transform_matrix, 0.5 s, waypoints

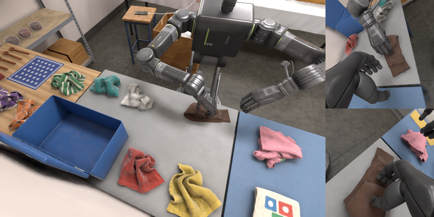R 478 -2 812, 0 -10 -99, -4 99 -10, 42, tips 15 18 124, 21 75 126, 4 76 125, -12 76 122, -28 78 110. L 478 190 927, 0 0 -100, -26 97 0, 55, tips 14 -12 125, 21 -82 125, 4 -82 126, -13 -82 122, -28 -85 109. Base. Camera 964 -108 1514, -53 -14 -84, -25 97 0
right matrix: -0.999 -0.037 0.002 0.478 -0.037 0.994 -0.104 -0.002 0.002 -0.104 -0.995 0.812; gripper: 0.042; thumb: 0.015 0.018 0.124; index: 0.021 0.075 0.126; middle: 0.004 0.076 0.125; ring: -0.012 0.076 0.122; little: -0.028 0.078 0.110
left matrix: -0.966 -0.260 0.001 0.478 -0.260 0.966 0.000 0.190 -0.001 0.000 -1.000 0.927; gripper: 0.055; thumb: 0.014 -0.012 0.125; index: 0.021 -0.082 0.125; middle: 0.004 -0.082 0.126; ring: -0.013 -0.082 0.122; little: -0.028 -0.085 0.109
base: 0.000 0.000 0.000

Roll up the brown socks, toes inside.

right matrix: -0.999 -0.038 0.003 0.478 -0.038 0.994 -0.103 -0.001 0.001 -0.103 -0.995 0.804; index: 0.021 0.076 0.126; little: -0.027 0.078 0.109
left matrix: -0.966 -0.260 0.001 0.478 -0.260 0.966 0.001 0.190 -0.001 0.001 -1.000 0.927; thumb: 0.015 -0.011 0.125; ring: -0.012 -0.083 0.122
